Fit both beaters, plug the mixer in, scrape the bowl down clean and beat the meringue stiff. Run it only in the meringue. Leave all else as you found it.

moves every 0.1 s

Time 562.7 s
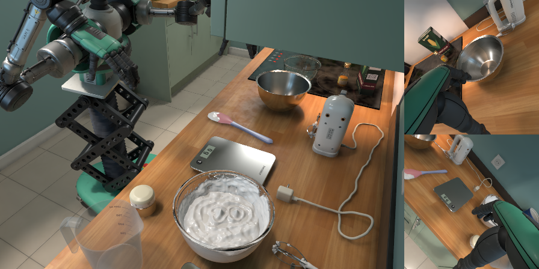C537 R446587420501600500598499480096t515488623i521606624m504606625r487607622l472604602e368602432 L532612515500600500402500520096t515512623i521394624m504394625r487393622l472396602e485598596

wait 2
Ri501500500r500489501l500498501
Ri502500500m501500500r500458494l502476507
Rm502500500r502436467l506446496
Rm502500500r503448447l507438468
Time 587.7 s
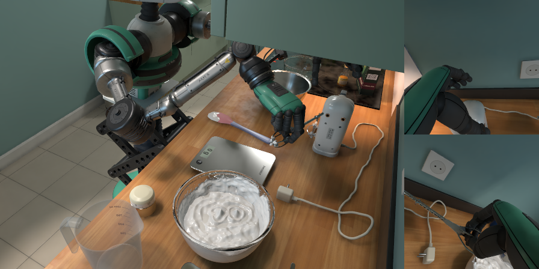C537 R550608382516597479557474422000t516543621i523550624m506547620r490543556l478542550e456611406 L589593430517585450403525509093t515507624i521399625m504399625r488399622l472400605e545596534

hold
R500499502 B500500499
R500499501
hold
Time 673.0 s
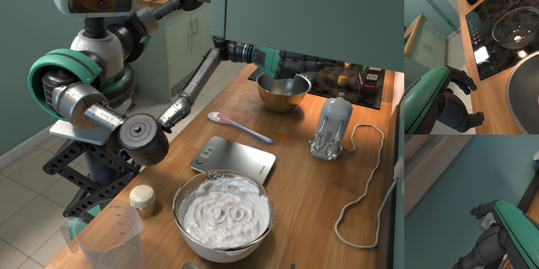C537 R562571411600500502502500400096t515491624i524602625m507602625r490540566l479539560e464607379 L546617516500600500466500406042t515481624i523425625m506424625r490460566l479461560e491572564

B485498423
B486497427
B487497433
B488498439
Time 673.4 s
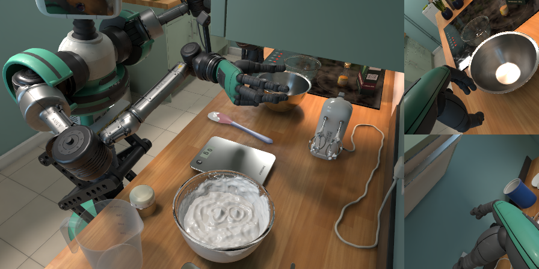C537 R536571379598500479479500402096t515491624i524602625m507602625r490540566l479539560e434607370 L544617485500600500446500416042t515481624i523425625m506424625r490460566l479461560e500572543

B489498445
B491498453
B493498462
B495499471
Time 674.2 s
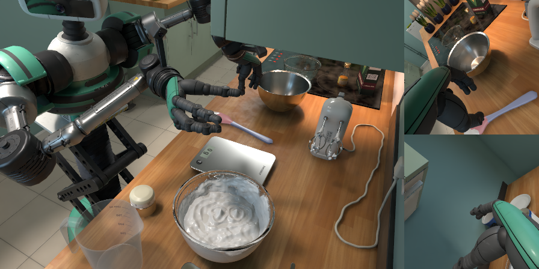C537 R510571357593500462462500407096t515491624i524602625m507602625r490540566l479539560e408607367 L537617460501600500432500427042t515481624i523425625m506424625r490460566l479461560e505572526

hold
hold
hold
hold
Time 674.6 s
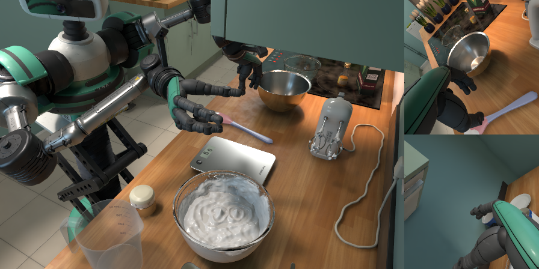C537 R511571357592500462462500408096t515491624i524602625m507602625r490540566l479539560e408607367 L537617460501600500432500427042t515481624i523425625m506424625r490460566l479461560e505572526

hold
hold
Rt509506502i500504498m500502500
Rt538527500i501517493m499510499r500497508l500499503
Rt557557485i502531482m499528494r498515541l498502521
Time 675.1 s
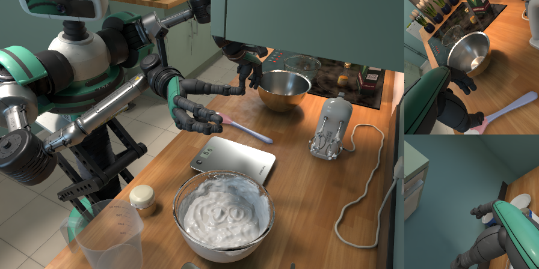C537 R511571357592500462462500408092t527498626i524605625m507605625r490539567l479539560e408607367 L537617460501600500432500427042t515481624i523425625m506424625r490460566l479461560e505572526

Rt549580465i503537474m498540485r493562553l491528542
Rt511586452i502525480m498536482r493598528l483572531
Rt485562462m499523484r494591492l483577508
Rt483530481m499510491
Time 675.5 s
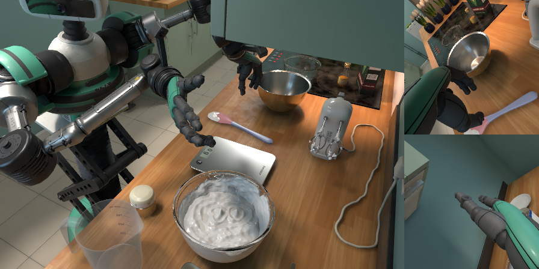C537 R511571357592500462462500408035t571593580i526637604m505648608r483627612l464600602e408607367 L537617460501600500432500427042t515481624i523425625m506424625r490460566l479461560e505572526

Rt489509495i500499500m500503497r500517486l497517489
Rt497502500i498482509m500487509r501498501l500502498
Rt501498502i497459508m500461516r502475514l502489506
Rt503496504i497449499m500444509r503451513l505470508
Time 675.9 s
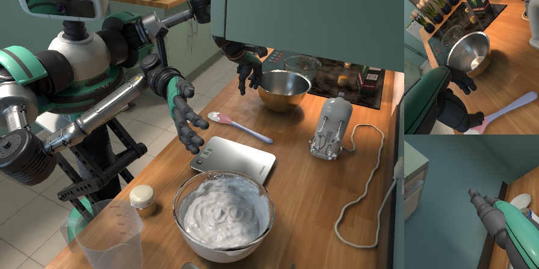C537 R511571357592500462462500408011t560601576i524618614m504636615r483635605l462615592e408607367 L537617460501600500432500427042t515481624i523425625m506424625r490460566l479461560e505572526

Rt503496503m500452499r503447503l506461503
Rt503497501m500473494r502461493l505464494
Rt503498500i500494496
Rt502498501i500497498m500494497
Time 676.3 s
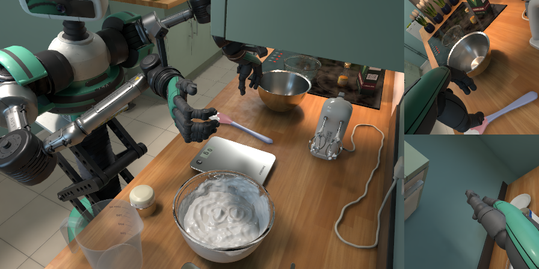C537 R511571357592500462462500408000t564597578i523582606m504588614r486580607l468571592e408607367 L537617460501600500432500427042t515481624i523425625m506424625r490460566l479461560e505572526

hold
L500508500e499498500
L499521499e498495499
L499533499e499497497
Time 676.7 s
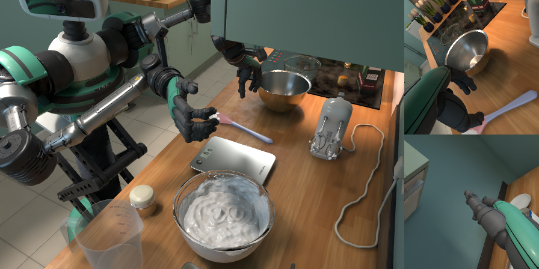C537 R511571357592500462462500408000t565596580i523580605m504584612r486579606l469569591e408607367 L537622460500600500432500427042t515481624i523425625m506424625r490460566l479461560e504571526

L500542499500501500500t500498500i500501500e502504497
L500547499t500496500i500505500m500504500e505512496
L500547499t500496500
L500541500m500504500
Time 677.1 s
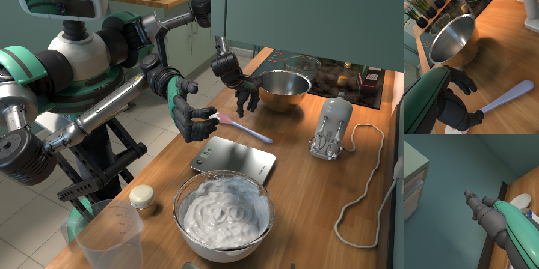C537 R511571358592500462462500408000t565596580i523580605m504584612r486579606l468569591e408607367 L537641460500600500431500428035t515478624i523429625m506427625r490460566l479461560e506575524

L500531500t500496500m500501500
L499524500t499500500
L499519500m500501500
L500513501t500501500
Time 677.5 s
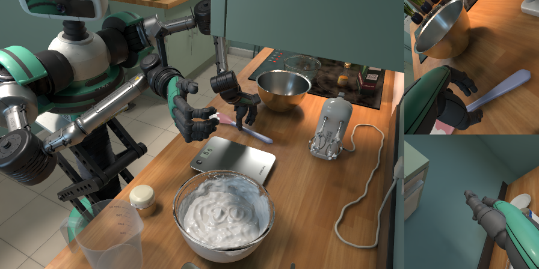C537 R511571357592500462462500408000t565596580i523580605m504584612r486579606l468569591e408607367 L537653460500600500431500427033t515477624i523430625m506429625r490460566l479461560e508581522

L500508500
L500504500
hold
hold
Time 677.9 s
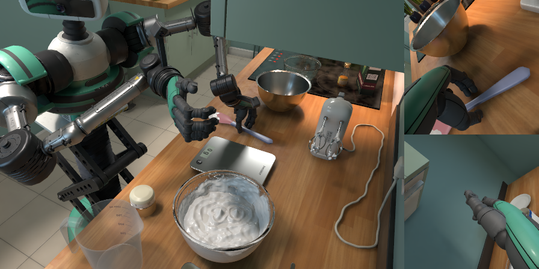C537 R510571358592500462462500408000t565596580i523580605m504584612r486579606l468569591e408607367 L537655460501600500431500428032t515477624i523430625m506430625r490460566l479461560e508582522

L500502500t500496500i500504500m500503500
Lt500495500i500505500m500504500
Lm500504500
Lt500494500i500506500m500504501
Li500505500m500504501
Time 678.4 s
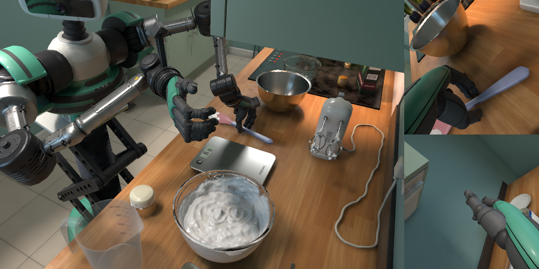C537 R510571357592500462462500408000t565596580i523580605m504584612r486579606l468569591e408607367 L537655459500600499431500428025t514475625i523435625m506434625r490460566l479461560e508582522

Lt501494500i500505500m500505500
Lt501493500i500506500m500506500
Li500506500m500506500
Lt500492499i500506500m500505500
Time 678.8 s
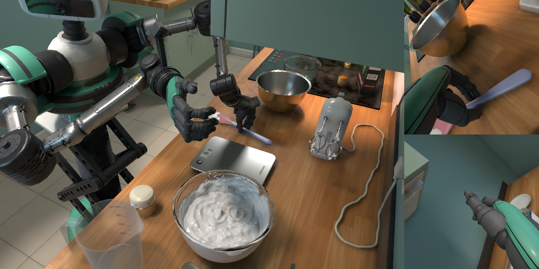C537 R510571357592500462462500408000t565596580i523580605m504584612r486579606l468569591e408607367 L537654459500600499431500428016t515472625i524441626m506440626r490460566l479461560e508581522

Lt500491499i500506500m500506500
Lt501493498i500502499m500502499
Lt502484495i499505497m500505497r500500498l500500498
Lt502476492i498508496m500507495r500500497
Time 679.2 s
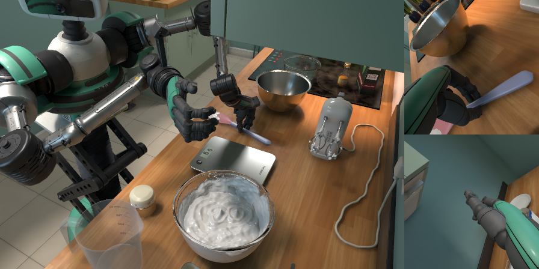C537 R510571357592500462462500408000t565596580i523580605m504584612r486579606l468569591e408607367 L537655459500600499431500428013t515471625i524444626m506443626r490460566l478461559e508582522

Lt503473491i498510496m499509495l501500497
L501502502501500500500t503475491r500500497
Lr500500497l501499498
Li497511496l501500498
Lr500500497l500500498
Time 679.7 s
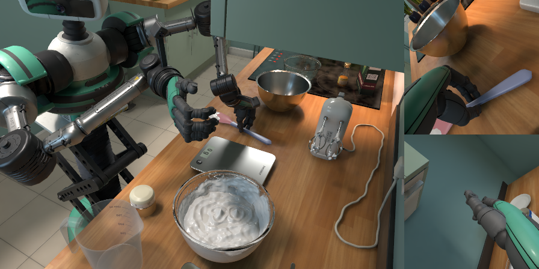C537 R510571357592500462462500408000t565596580i523580605m504584612r486579606l468569591e408607367 L537655459500600499431500428010t515468625i524444625m505442625r490460561l479460556e508582522

hold
R500502499i500494495m500493495r501494495l500495496 L500499501r500500497l500500498
R497509496t499500500r501493495 L500491501e498493500
R496513494t498501500i500494496m500493495l501495496e493511498 L501479500t502477492i498512495m500510495r500499498l500499498e497488502
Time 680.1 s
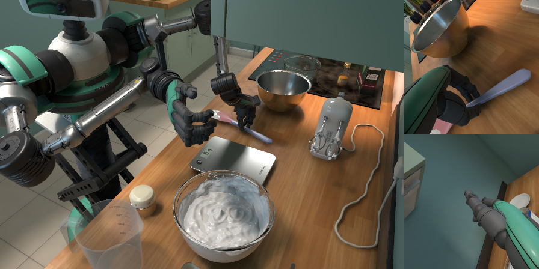C537 R510573356592500462462500408000t564596580i523575601m505578607r487573601l469564588e407607366 L537652460500600500431500428010t515468625i523443626m505442625r491460558l479460553e508581522

R496508496t499500500i500500502m500501501r500500502l500500501e496510499 L501467498499501499500e496486504
Rt501500500l500501502 L505462494497504498500e496488507
Ri500502502 L514461486493509495500r499499499l500499499e495486507
L522464478490513492500
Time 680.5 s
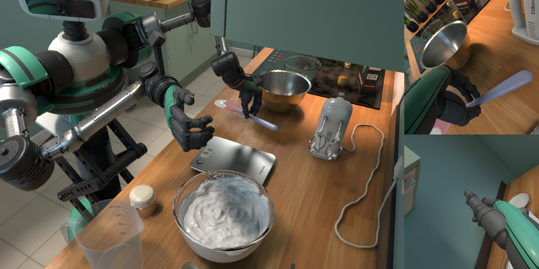C537 R509575356592500462462500408000t565596580i523576603m504579609r487574604l469565589e406610366 L541636455505600492424499435010t514468625i524444625m506442625r490459557l478459552e506575525

L526466472487515490500
L526467470485517489500t503477492r500499499
L525466470484518489500
L523464471483518491500
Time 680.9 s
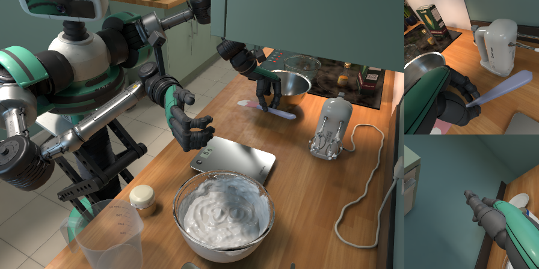C537 R509575356592500462462500408000t565596580i523576603m504579609r487574604l469565589e406610366 L553622441514594468410499456010t514468625i524444625m506442625r490458556l478458551e505573528

L520463471481518492500e499501513
L517462470480518492500e499501512
L512462469480519494500e500504510
L507464468480519495500e501506506
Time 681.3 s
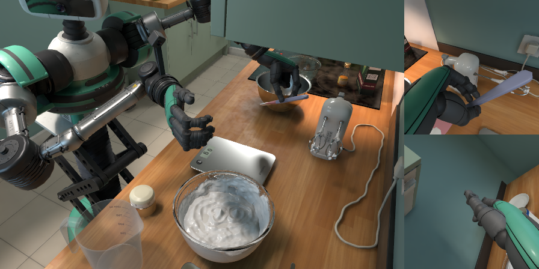C537 R509575356592500462462500408000t565596580i523576603m504579609r487574604l469565589e406610366 L559605426509580440402498483010t514468625i524444625m506442625r490458556l478458551e505574533

R500500499 L503465466480519497500
L498467464480519498500
L492470462479518500500
L486474460479518502500
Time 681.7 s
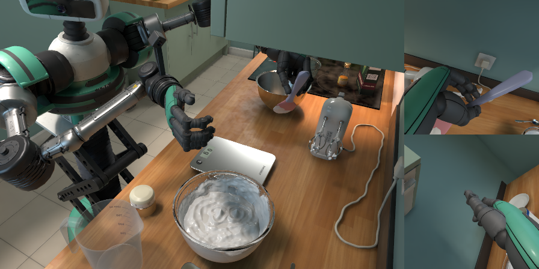C537 R509575356592500462462500408000t565596580i523576603m504579609r487574604l469565589e406610366 L556591409490559420401498511010t514468625i524444625m506442625r490458556l478458551e506577531

L481478458481518503500
L478483456482516503500e505511477
L474489455483515504500e504512473
L471493456485514505500
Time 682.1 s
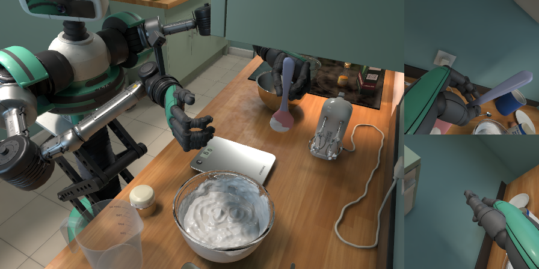C537 R509575355592500462462500408000t565596580i523576603m504579609r487574604l469565589e406610366 L545583390467536413406499535010t514468625i524444625m506442625r490458556l478458551e508582521

L469497457486513506500
L468500457487512506500
L468504457489512506500
L467505458490511506500
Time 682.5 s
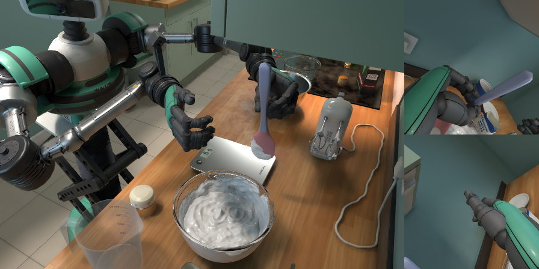C537 R509575356592500462462500408000t565596580i523576603m504579609r487574604l469565589e406610366 L530583372448517416415498552010t514468625i524444625m506442625r490458556l478458551e508593506

L466506459490510506500
L467509461490510505500e485529459
L473517467492508504500
L480524475494506503500
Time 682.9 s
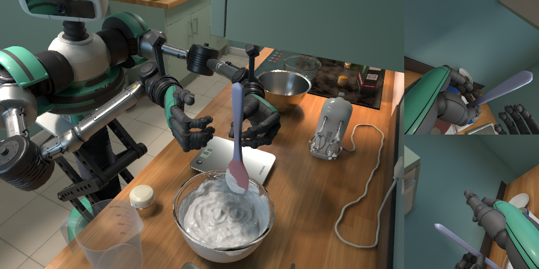C537 R509575355592500462462500408000t565596580i523576603m504579609r487574604l469565589e406610366 L516588357437503423423500563010t514468625i524444625m506442625r490458556l478458551e502606489

L489529487497503502500
L496530496
L499525500
L499519501
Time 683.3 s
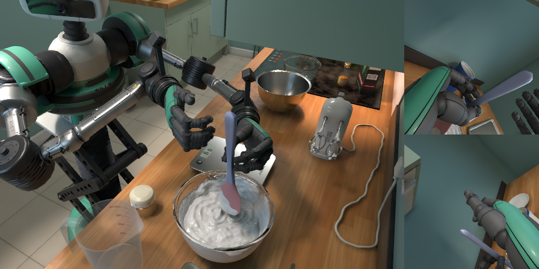C537 R509575356592500462462500408000t565596580i523576603m504579609r487574604l469565589e406610366 L514599355435500424424500565010t514468625i524444625m506442625r490458556l478458551e498615485

L499509501
L499502500
hold
hold
R506500499500499499500
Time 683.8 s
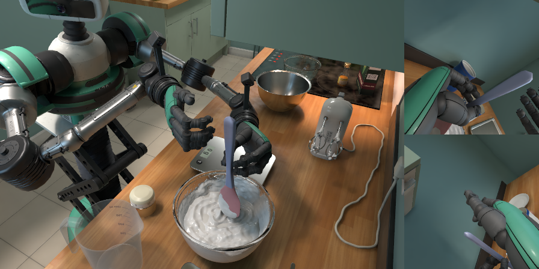C537 R509575355592500462462500408000t565596580i523576603m504579609r487574604l469565589e406610366 L514601354435500424424500565010t514468625i524444625m506442625r490458556l478458551e497617485

R512501497
R518501495500498498500e510506507 Lt504477492i497512495m500510496r500499500
R521501494499498497500e512509509
R520501495499498497500e512507509
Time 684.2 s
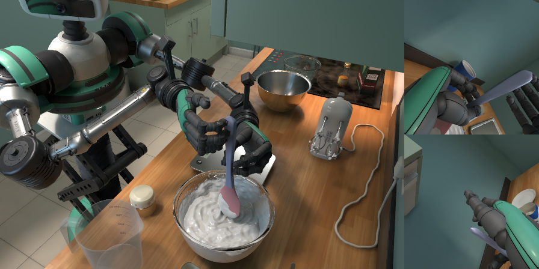C537 R517575353593497464464500407000t565596580i523576603m504579609r487574604l469565589e410612369 L514601355435500424424500565010t515468625i523444625m507442625r490457556l478458551e497617485

R518501497e511502507
R515499499500499499500
R512499501
R510498502
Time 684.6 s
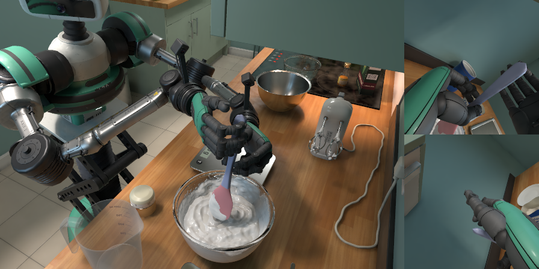C537 R523575352594495466466501406000t565596580i523576603m504579609r487574604l469565589e414612372 L515601355435500424424500565010t516468625i523443626m507444625r490457556l478458551e497617485

R508499502
hold
L500500500
hold
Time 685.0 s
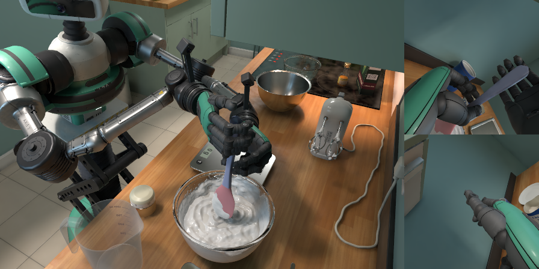C537 R526575353594495466466501406000t565596580i523576603m504579609r487574604l469565589e416612373 L514601355435500424424500565010t516469625i523443625m507444625r490457556l478458551e497617485

Ri500488492m500487491r501488491l501490493
hold
R500499500i499489492m500487491r500488491l500501500
Ri499491490m501490490r500490490
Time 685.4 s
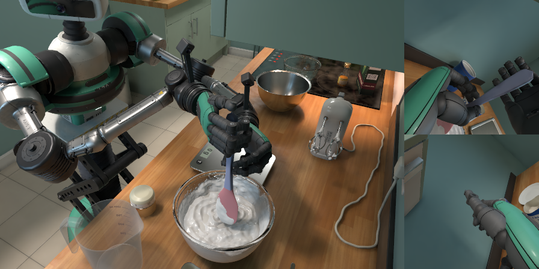C537 R526575353594495466466501406000t565596580i523564595m504567600r488562595l469557584e416612373 L514601355435500424424500565010t514468625i523444625m507443625r490457556l478458551e497617485

Ri500492490m501491489r500491490
Ri500493490m500492489r500493489
Ri500494490m500493489r500494489
Ri500494489m499493488r500494489
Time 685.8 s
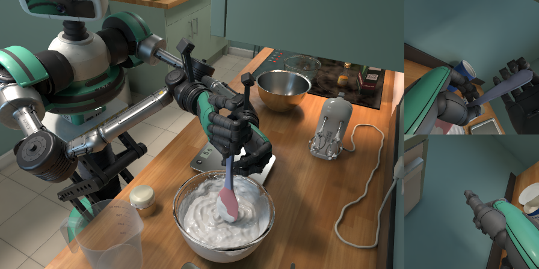C537 R526575353594495466466501406000t565596580i522555582m505556586r488552582l469564588e416612373 L514601355435500424424500565010t514468625i523444625m507443625r490457556l478458551e497617485

Ri500495489m500494488r500494488
Ri500495489m500498497r500495488
Rt499500500i500501500m501500500r500501500l500497498
Rt498501500i500500499m500500499r500500499
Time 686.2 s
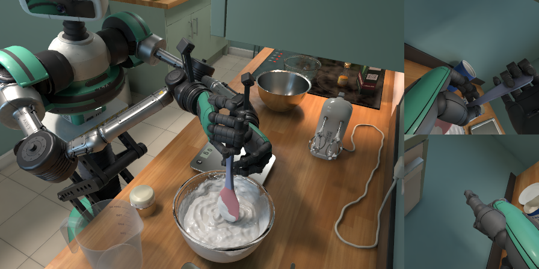C537 R526575353594495466466501406000t565596580i522549570m505551578r488546569l469564588e416612373 L514601354435500424424500565010t514468625i523444625m507443625r490457556l478458551e497617485

Rt498501500i500500499m500500498r500500499l501496498
Rt496502499i500500498m500499497r500500498l501496497
Ri500500497m500499496r500500497l501496497
Ri500500497l500496497
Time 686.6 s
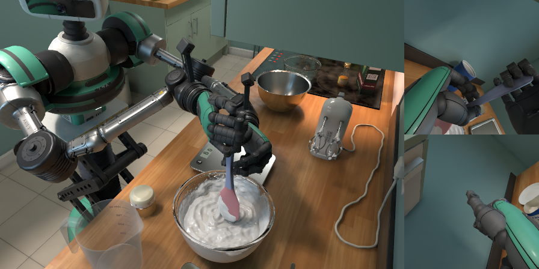C537 R526575353594495466466501406000t561598579i522550570m505550575r488547569l470558584e416612373 L514601354435500424424500565010t514468625i523444625m507443625r490457556l478458551e497617485

Rt496501499i500500496m500499496r500500497l500497498
Rt496502499i500500496m500500496r500500497l500498498
Rt496502499i500500497m500500496r500500497l500498498 Li499511495m498510494
Rt497501500i501500497m500500496r500500497
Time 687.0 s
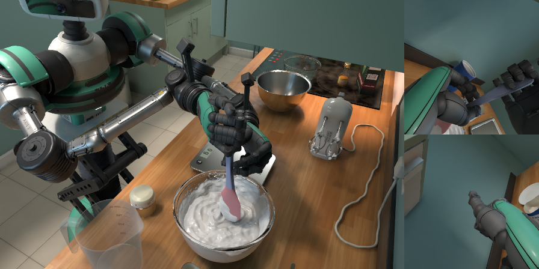C537 R526575353594495466466501406000t556600578i522550565m505550570r488547565l470555581e416612373 L514601355435500424424500565010t514468625i523444625m507443625r490457556l478458551e497617485

Ri501500497m500500496r500500497l500498498
Ri500501497m500500496r500500497
Ri500501497m500500496r500500497 Lt506477492i497509497m500510496
Ri500501497m500501496r500500497l501499498
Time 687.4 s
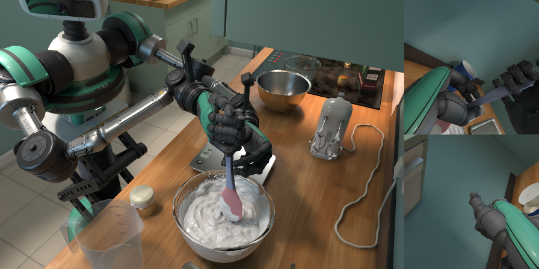C537 R526575353594495466466501406000t554600578i523550562m505549565r488548562l470553580e416612373 L514601355435500424424500565010t513469625i524445625m505443624r490457556l478458551e497617485

Ri500501497m500501496l501499498
Ri500501497m500501496r500501497
Ri500501497l500499498
Ri500501497m500501496l500499498
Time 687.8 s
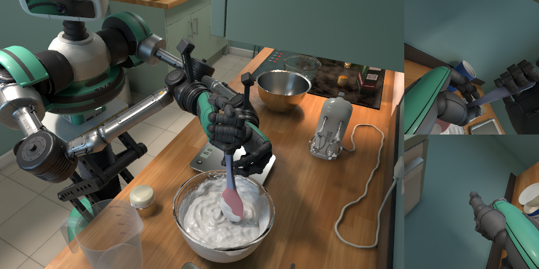C537 R526575353594495466466501406000t554600578i523549560m505548562r488548560l471552577e416612373 L514601355435500424424500565010t513469625i523445625m506443625r490457556l478458551e497617485

Ri500501497r500501497
R499499501i500501497m500501496l500499498
Ri501501497m500501496l500499498
R499499501i501501497r500501497
